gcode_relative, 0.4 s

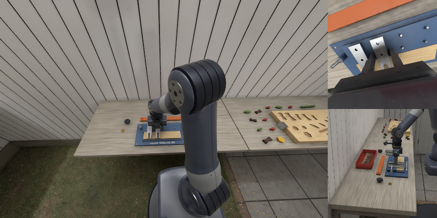R 402 176 45, 0 0 -100, 0 -100 0, 44. Base. Camera 19 151 673, 66 -3 -75, -4 -100 0

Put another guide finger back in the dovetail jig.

G91 G1 X2.6 Y-10.9 Z51.1 A0.0 B0.0 C0.0 S44.1
